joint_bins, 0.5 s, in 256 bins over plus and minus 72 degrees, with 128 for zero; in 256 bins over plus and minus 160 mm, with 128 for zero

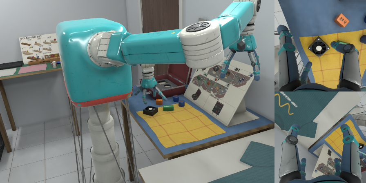R joints 67 81 -48 99 -82 103 125, 438 -417 344, 0 0 -100, 0 100 0, 126, tips 0 -73 123, 72 0 123, 0 72 123, -72 0 123. L joints 57 26 -77 118 -123 96 135, 291 70 85, 5 5 -100, 81 58 7, 74, tips 0 44 123, 93 0 111, 0 -43 123, -97 0 108. Torso joints 525. Base. Camera -146 -1058 620, 29 88 -37, 94 -34 -7

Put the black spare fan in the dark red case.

128 128 128 128 128 128 128 255 128 128 128 128 128 128 128 128 128 128 128 128 125 127 125 124 124 125 127 150 128 128 128 128 128 128 128 128 128 128 128 128 128 128 128 128
